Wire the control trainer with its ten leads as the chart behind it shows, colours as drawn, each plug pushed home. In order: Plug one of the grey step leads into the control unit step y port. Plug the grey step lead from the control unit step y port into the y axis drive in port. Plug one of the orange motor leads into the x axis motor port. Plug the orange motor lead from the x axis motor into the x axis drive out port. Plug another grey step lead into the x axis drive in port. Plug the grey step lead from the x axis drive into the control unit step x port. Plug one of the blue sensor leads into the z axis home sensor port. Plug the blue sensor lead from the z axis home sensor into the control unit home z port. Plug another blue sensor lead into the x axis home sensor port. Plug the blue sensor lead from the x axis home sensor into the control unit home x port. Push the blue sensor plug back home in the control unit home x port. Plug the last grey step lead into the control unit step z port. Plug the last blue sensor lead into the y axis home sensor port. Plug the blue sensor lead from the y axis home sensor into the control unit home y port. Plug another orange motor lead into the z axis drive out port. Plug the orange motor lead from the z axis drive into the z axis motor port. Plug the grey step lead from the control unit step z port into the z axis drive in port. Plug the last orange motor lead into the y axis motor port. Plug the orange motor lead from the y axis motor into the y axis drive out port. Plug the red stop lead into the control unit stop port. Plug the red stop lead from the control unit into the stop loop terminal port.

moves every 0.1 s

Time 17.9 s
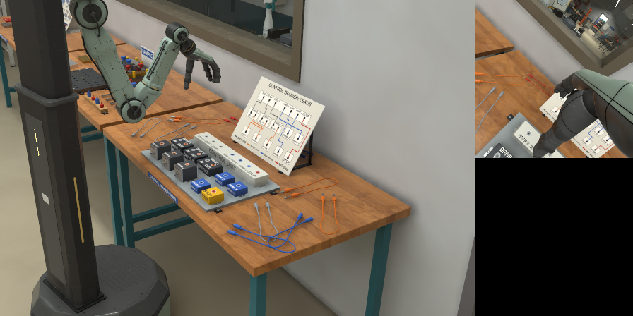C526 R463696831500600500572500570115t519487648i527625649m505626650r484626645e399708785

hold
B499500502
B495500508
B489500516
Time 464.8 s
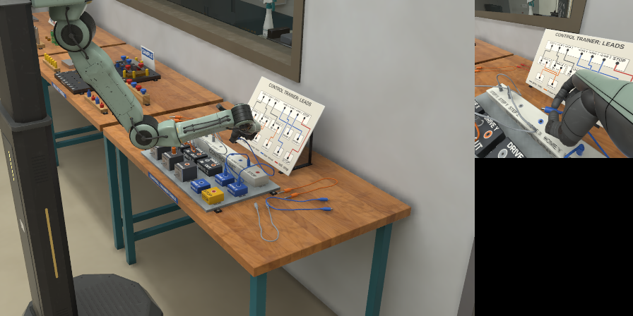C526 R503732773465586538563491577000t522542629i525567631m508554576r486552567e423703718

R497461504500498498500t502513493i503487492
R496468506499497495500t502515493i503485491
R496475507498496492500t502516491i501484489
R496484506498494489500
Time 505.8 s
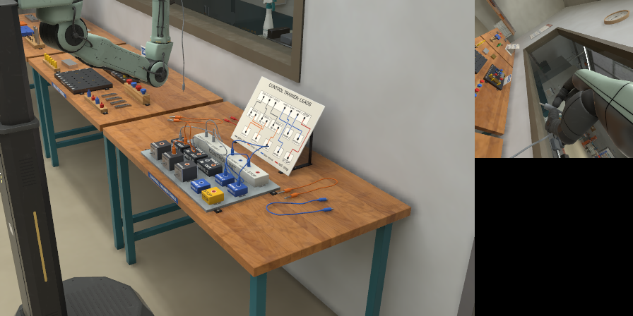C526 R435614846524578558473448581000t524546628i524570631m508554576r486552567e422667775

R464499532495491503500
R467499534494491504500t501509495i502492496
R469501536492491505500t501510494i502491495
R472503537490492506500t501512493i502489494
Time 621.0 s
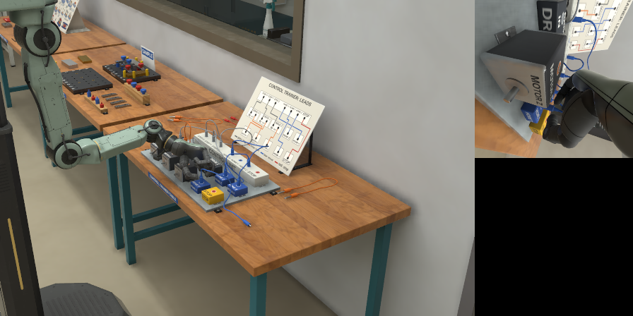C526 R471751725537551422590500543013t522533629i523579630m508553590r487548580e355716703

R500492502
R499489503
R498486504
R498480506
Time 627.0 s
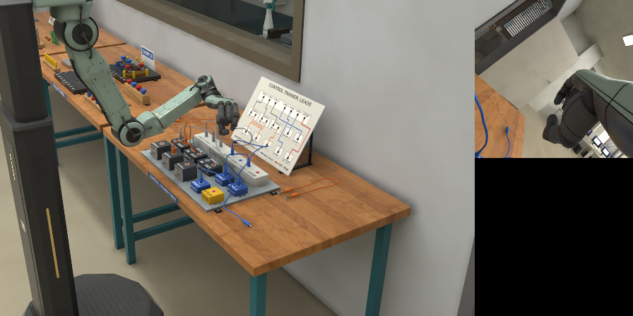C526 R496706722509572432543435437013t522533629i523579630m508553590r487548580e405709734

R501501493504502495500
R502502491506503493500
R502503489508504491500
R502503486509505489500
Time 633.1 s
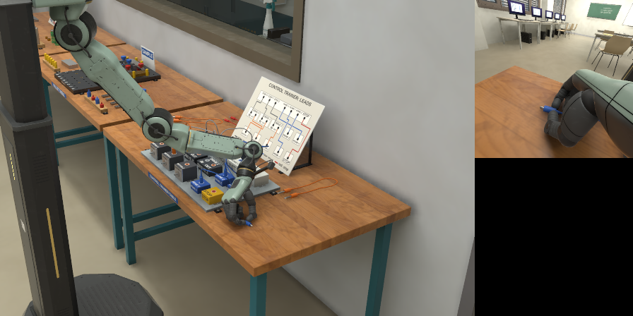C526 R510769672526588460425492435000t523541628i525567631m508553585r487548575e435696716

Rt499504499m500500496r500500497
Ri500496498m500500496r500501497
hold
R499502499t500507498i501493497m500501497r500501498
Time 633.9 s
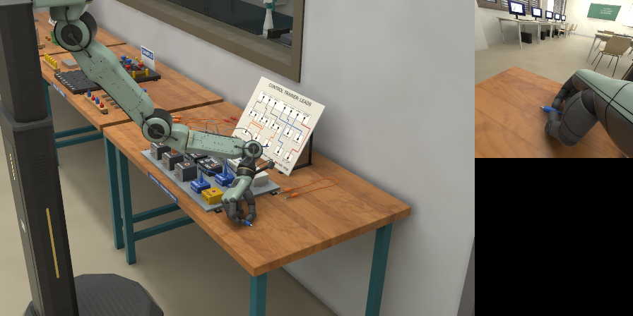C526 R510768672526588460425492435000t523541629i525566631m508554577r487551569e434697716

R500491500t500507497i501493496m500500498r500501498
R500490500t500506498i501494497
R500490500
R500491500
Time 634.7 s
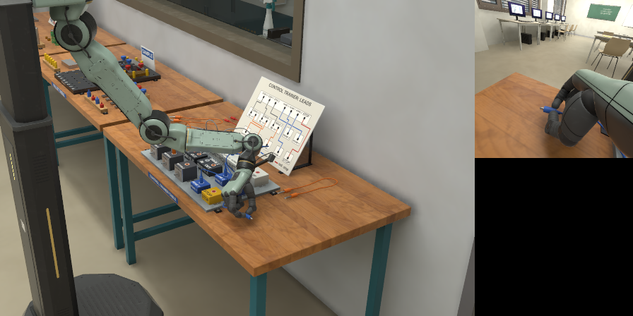C526 R510761672525588460425492435000t522541629i525566631m508554576r487551567e432698716

hold
hold
R500495500t501508496i502492496
R500490500
R499483500t501509496
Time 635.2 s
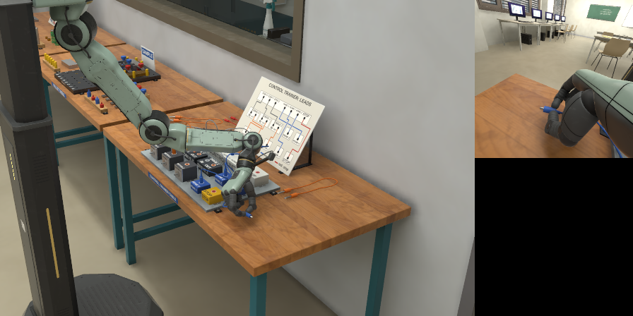C526 R510759672525588460425492435000t522541629i525566631m508554576r487551567e432698716

R499476500500500499500
R500469501500500496500
R500464503500500493500t501510495i501490494
R499462506500499490500t501512494i501489493
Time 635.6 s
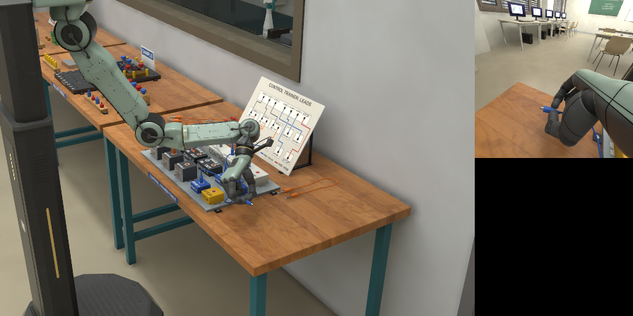C526 R510746673531586460425497434000t523542629i525566631m508554576r487551567e427701716

R498463510500498487500t501513493i502487492
R497464517500496485500t502515492i503486491
R497466524500495485500t502516491i504484490
R497469531501493486500t502517491
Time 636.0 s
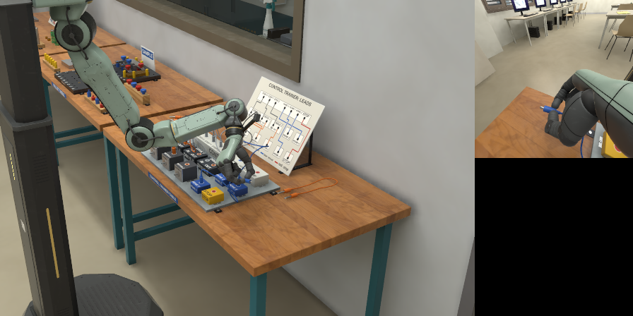C526 R510730680550578464429513430000t523542629i525566631m508554576r487551567e418706718

R497472535502491488500
R497477534502489492500
R497482531502487495500
R498487526502485499500
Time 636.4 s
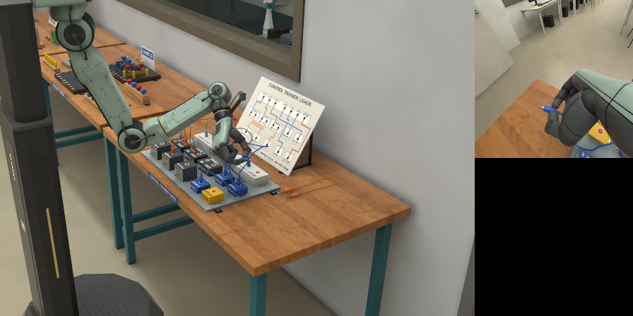C526 R509719695565572476444524421000t523542629i525566631m508554576r487551567e410709721

R498491521502484502500
R499494516502483503500t501515493i503485491
R499495514502483504500t501511495i503489494r500501500
R499495512501483505500t501508496i502492495
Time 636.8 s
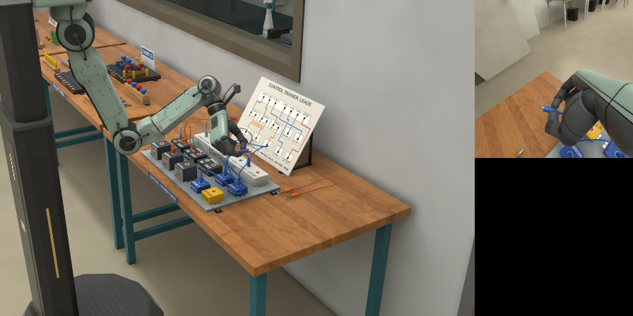C526 R508716704566575495465524410000t523542629i526566632m508554576r487552567e406711721

R499496512500483505500
R499497512500483505500
R499497511500483505500
R499497510499483505500
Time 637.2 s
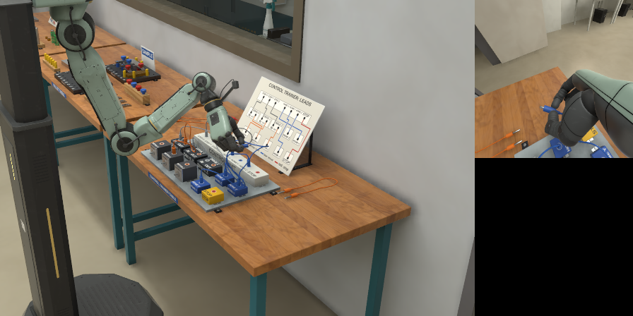C526 R507714710559580511488522403000t523542629i525566631m508554576r487552567e404712720

R499497510498483504500
R499497510498483504500
R499498510498482504500
R499498510498482504500
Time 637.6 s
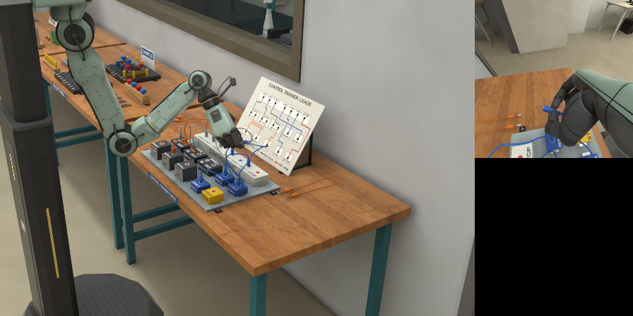C526 R506713715549584522512519403000t523542629i525566631m508554576r487552567e403712720

R500498509497483504500
R500498509497483503500
R500498509497483503500
R499498509496483503500
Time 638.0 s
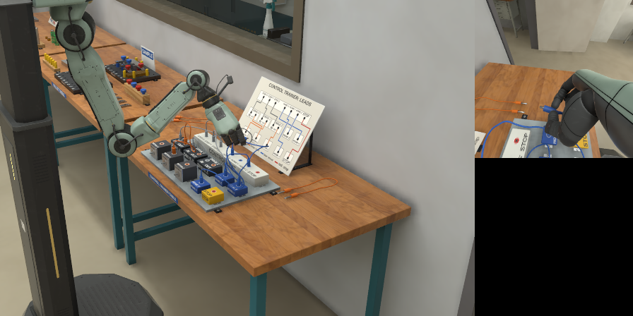C526 R506713719537588530537515408000t523542629i525566631m508554576r487552567e402712719

R499498509496483502500
R500498509496483502500
R500499509496483502500
R500499509496483502500
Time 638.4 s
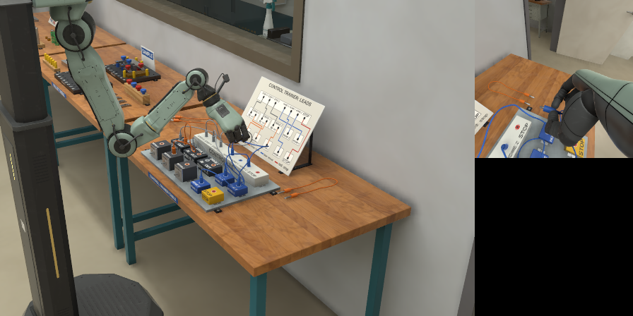C526 R505712724526591532559511420000t523542629i525566631m508554576r487552567e403712718

R500499508496483501500
R500498508496483501500
R499498508495483501500
R500499509495483500500
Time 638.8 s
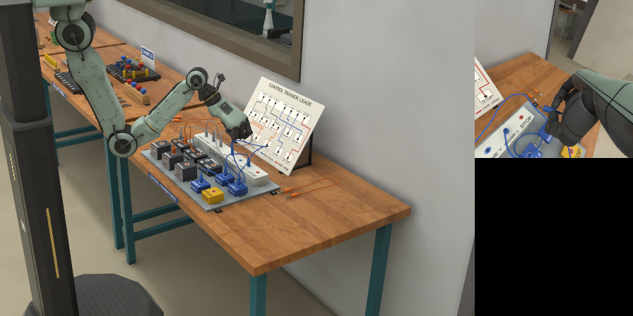C526 R504712727515594530578507438000t523542629i525566631m508554576r487552567e403712718

R500499509495483500500
R500499508495483500500
R500499508495483500500
R500499508495484499500
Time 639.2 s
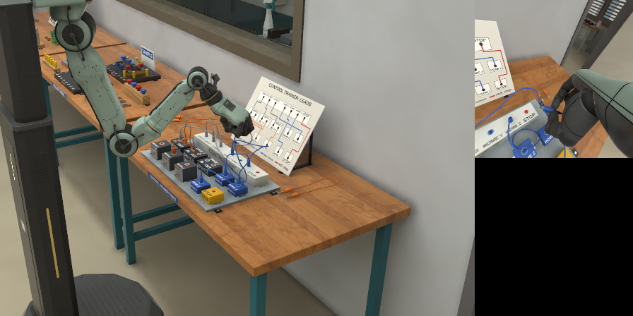C526 R504712731508596525592503460000t523542629i525566631m508554576r487552567e404712718

R500499508495484499500
R499500508495483499500
R500500508495483499500
R500500508495483498500
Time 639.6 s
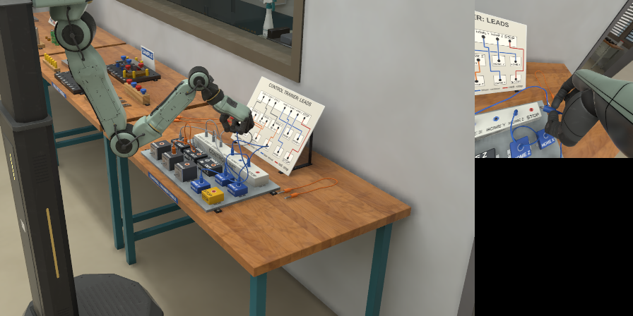C526 R504711734504598519599499484000t523542629i525566631m508554576r487552567e405711717

R500499509495483497500r500499500
R499500508495484497500t501510495i501490494
R499500508495484498500t502512495i502489494
R499500508495483497500t501508496i501492495
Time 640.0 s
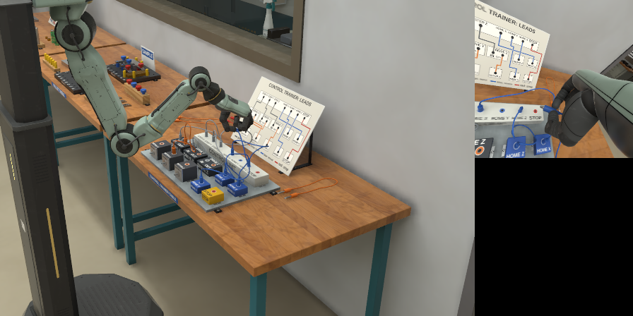C526 R504711738504599511599495510000t523542629i525566631m508554576r487551567e406711717

R500500508495483496500
R500500508495484496500t501510495i501490494
R499500508495484496500t501511495i502489494
R499500508495484496500t502513494i503487493
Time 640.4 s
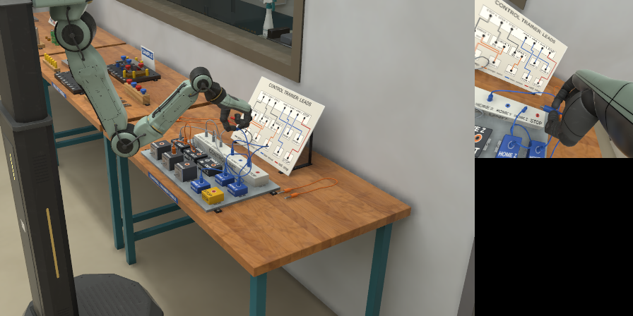C526 R504711741508600505593491536000t523542629i525566631m508554576r487551567e406711717

R499500508495484495500t502515493i503486492
R500500508495484495500t502516492i501484490
R499500508496484495500t502517491i499484489
R499500508496484494500t502513493i502487492
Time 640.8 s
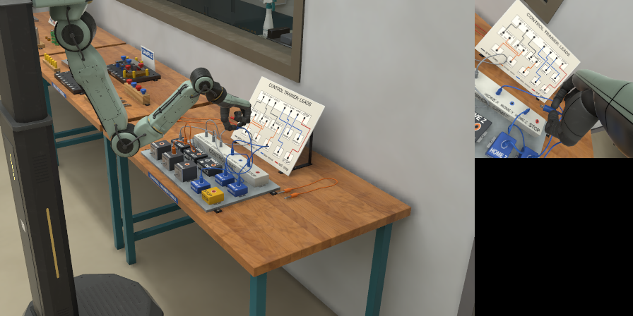C526 R504711744515599500580488558000t523542629i526566632m508554576r487551567e406711717

R499501507495484494500i502486491
R499501508495484494500t502515492i501485490
R499500508496484493500t502517491i500483489
R499501508496484493500t503517491
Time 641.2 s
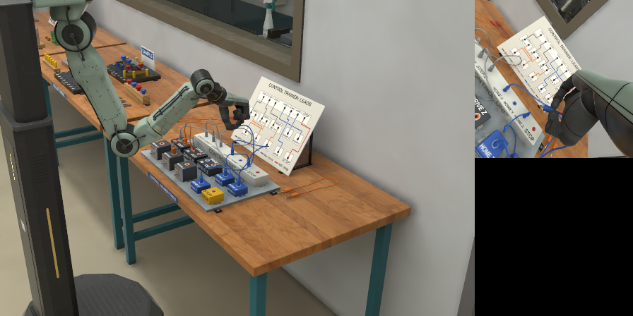C526 R504712748526597497562485577000t523542629i526566632m508554576r487551567e405711717

R499501507496485493500
R499501507497485493500i503484489
R499501507497485492500
R499501508496485491500
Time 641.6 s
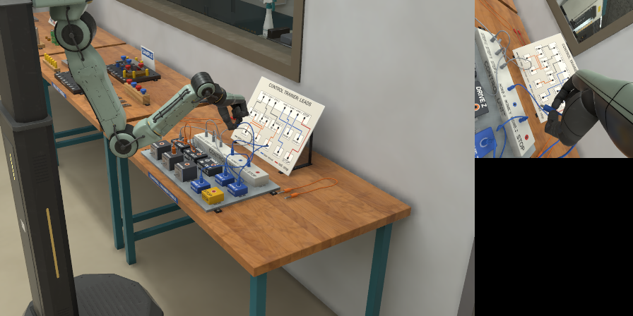C526 R504712751538593499540484590000t523542629i525566632m508554576r487551567e404712717

R498501508497485491500
R498502508497485491500
R499502507497485491500
R499502507498485491500
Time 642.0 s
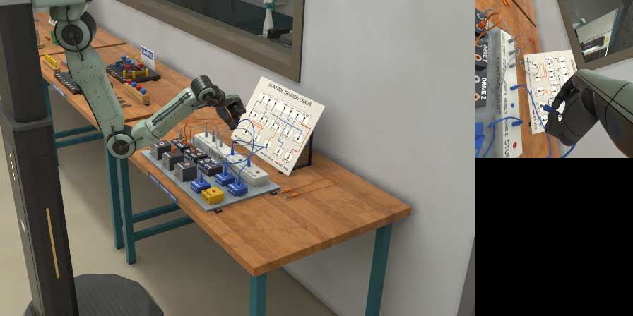C526 R504712755550586505516485598000t523542629i525566631m508554576r487551567e403712716

R499502507498486490500
R498502508498486489500
R498502508498486489500
R499503507498487489500
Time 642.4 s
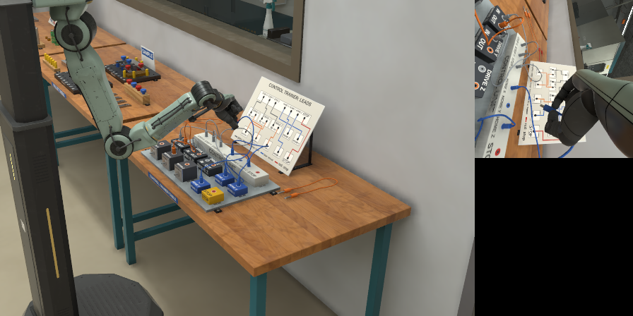C526 R503713758561578514493488599000t523542629i525566631m508554576r487551567e401713716

R499503507499487489500
R498503507499487488500
R498504507499487488500
R498505507500488488500t502515492i503486491
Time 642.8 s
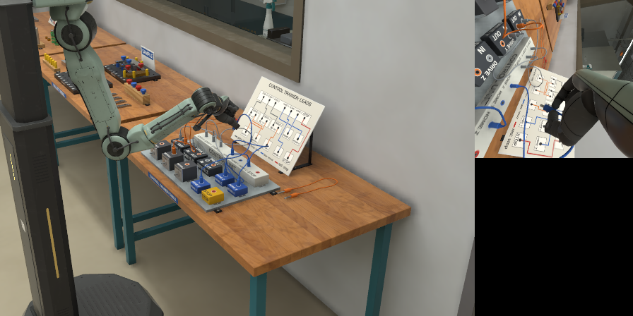C526 R503714762571566526471493595000t523542629i525566631m508554576r487551567e398713715

R499505506500489488500t502514493
R500503503500493493500t501510495i502490494r500501500
R500500501t500508496i501492495
hold
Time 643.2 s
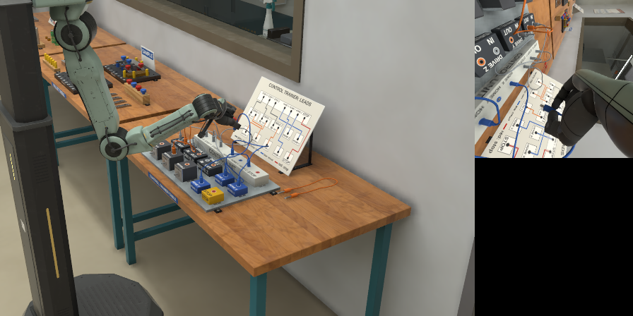C526 R503715764574558534461496592000t523542629i525566631m508554576r487552567e397714715

R500500500500500500500t501508496
hold
hold
R499505502500497497500
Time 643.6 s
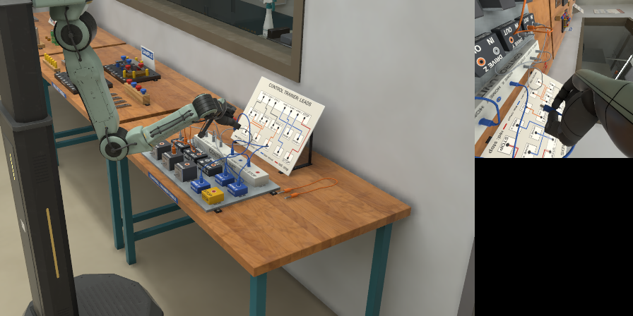C526 R503715764574557534460496592000t523542629i525566631m508554576r487552567e397714715

R499512505500493493500
R499520505501493493500
R499525504501495495500
R499529502
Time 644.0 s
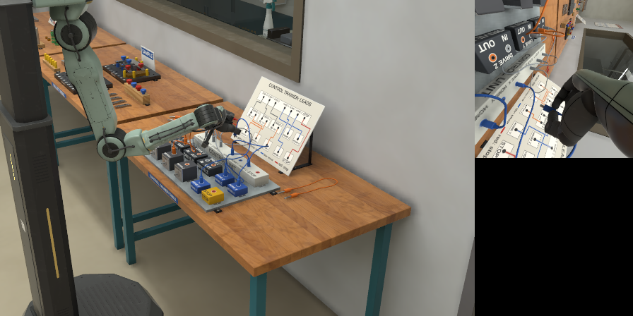C526 R503723766576550542452499588000t523542629i525566631m508554576r487552567e394714715

R500531501
R499529500i502491495r500499500
R499525500
R500517500
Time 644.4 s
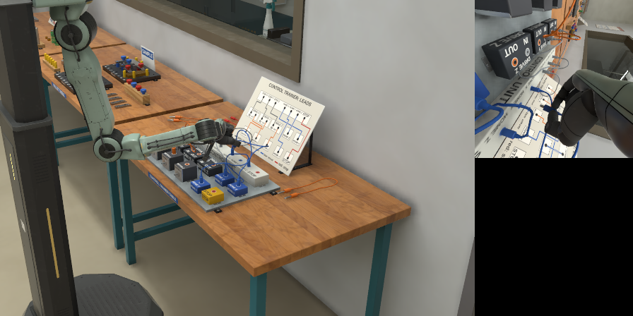C526 R503735767576550542452500588000t523542629i525566631m508554576r487552567e391715715

R500510500t500508496i501492495
R500505500
hold
R500500500499499500500
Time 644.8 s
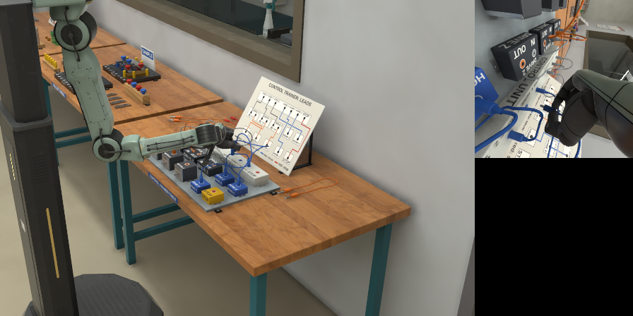C526 R503738767576550542452500588000t523542629i525566631m508554576r487551567e391715715

hold
R500500500500500500500
hold
hold
R501500501
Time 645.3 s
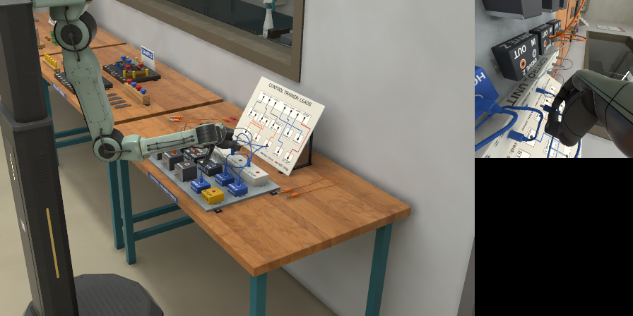C526 R503738767576550542451500587000t523542629i525566631m508554576r487551567e391715715

R503500502
R505500504
R507499505
R508500505
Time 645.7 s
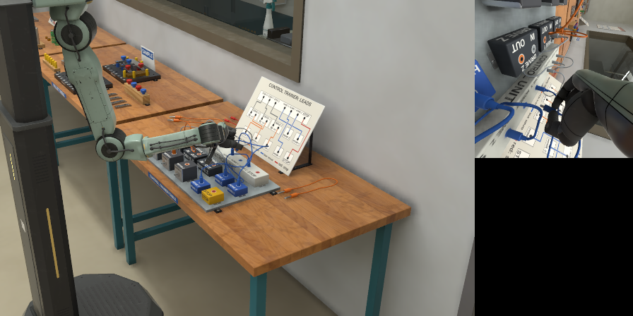C526 R505738769576550542451500587000t523542629i525566631m508554576r487551567e394714715

R508501505500500499500
R507503504501500497500
R504505502502500495500
R501508501503500494500
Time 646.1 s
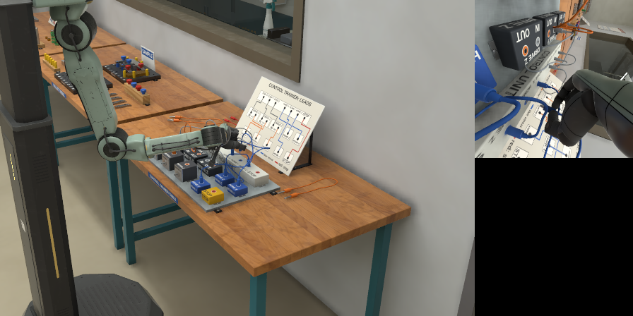C526 R508740770578545543451501587000t523542629i525566631m508554576r487551567e395714715

R499509500503500493500
R500507499502500494500
R500504499501500496500
R500502500
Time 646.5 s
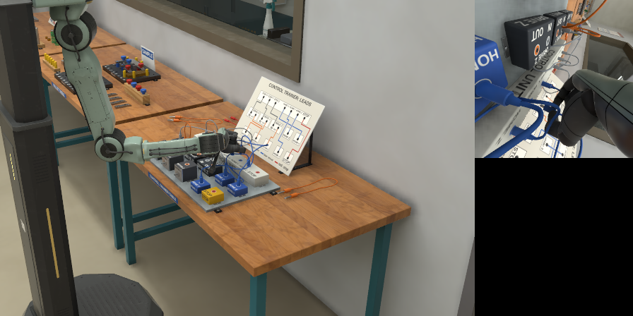C526 R508742770581538545451502587000t523542629i525566631m508554576r487551567e393715715

R499502500500500499500
hold
hold
hold
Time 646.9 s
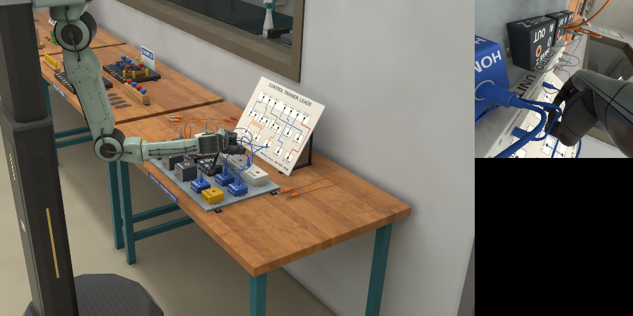C526 R508742770581537545451502587000t523542629i525566631m508554576r487551567e392715715

hold
R500502500501500499500
R500505500
R500508500500500498500
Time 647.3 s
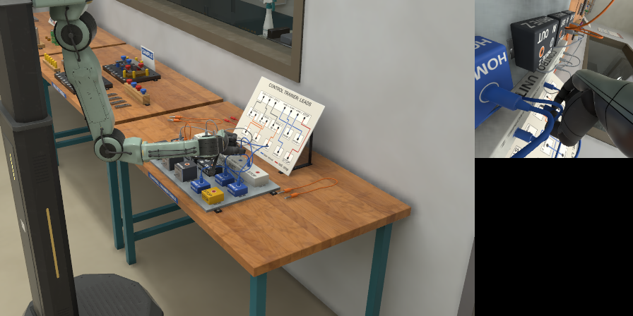C526 R508743770582536545451502587000t523542629i525566631m508554576r487551567e392715715

R500509500500501497500
R499508500
R500506500
R500504500t500509496i502491495
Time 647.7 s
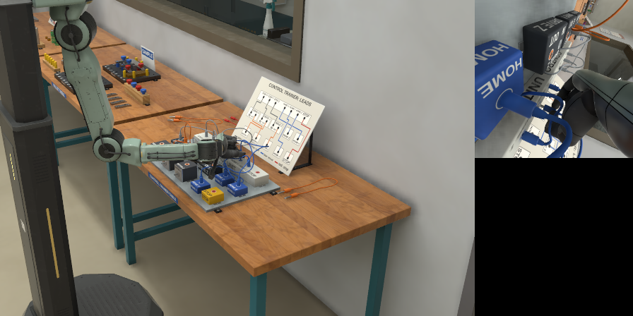C526 R508747770583534544452503588000t523542629i525566631m508554576r487551567e391715715

R500504500t500511495i502489494
Rt501513494i503488493
R500502500t502514493i503486492
Rt502516492i503484490
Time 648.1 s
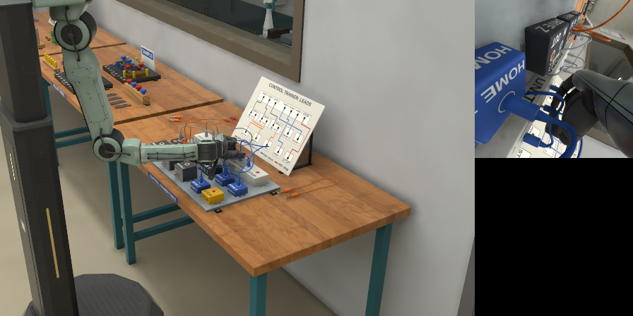C526 R508748770583534544452503588000t522543629i525567632m508554576r487551567e391715715

Rt502517491i501482489
hold
hold
hold
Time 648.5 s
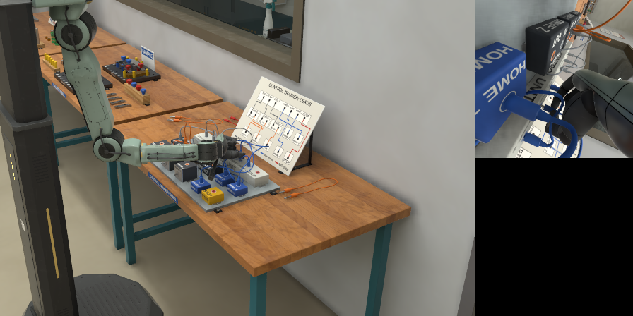C526 R508748770583534544452503588000t522543629i526566632m508554576r487551567e391715715

hold
R501499500
R500498500
R500496500t502516492i502483490
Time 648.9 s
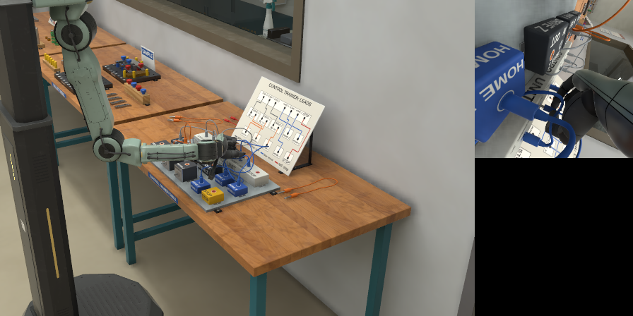C526 R508747770583534544452503588000t522543629i526566632m508554576r487551567e391715715

R500496500t501511494i501487492r500501500
R501497500t501510495i501489494
Rt501509495i502490494
hold
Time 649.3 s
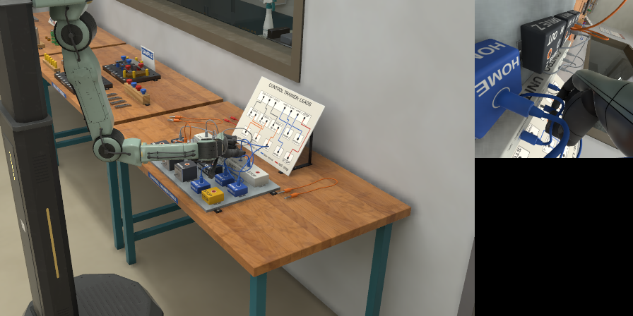C526 R508746770583534544452503588000t522542629i524566632m508554576r487552567e391715715

R500500500
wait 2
R500500500501499501500
R500501500501499503500
R501502500501500503500
